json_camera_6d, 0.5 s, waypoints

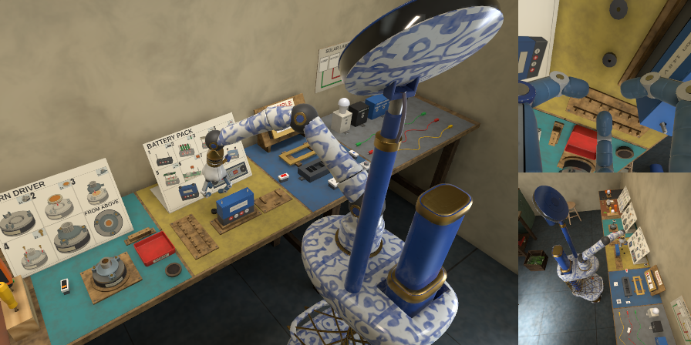R -181 77 1550, -11 76 65, 47 61 -64, 37, tips 0 -26 133, 23 13 132, -23 13 132. Base. Camera 1138, 0 -78 -62
{"arm": {"position": [-0.181, 0.077, 1.550], "rotation": [0.874, -0.236, 0.424, 0.473, 0.610, -0.636], "gripper": 0.037, "thumb": [0.000, -0.026, 0.133], "index": [0.023, 0.013, 0.132], "middle": [-0.023, 0.013, 0.132]}, "base": [0.000, 0.000, 0.000]}

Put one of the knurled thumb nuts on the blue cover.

{"arm": {"position": [-0.184, 0.134, 1.598], "rotation": [0.816, -0.341, 0.466, 0.577, 0.516, -0.633], "gripper": 0.037, "thumb": [0.000, -0.026, 0.133], "index": [0.023, 0.014, 0.132], "middle": [-0.023, 0.013, 0.132]}, "base": [0.000, 0.000, 0.000]}
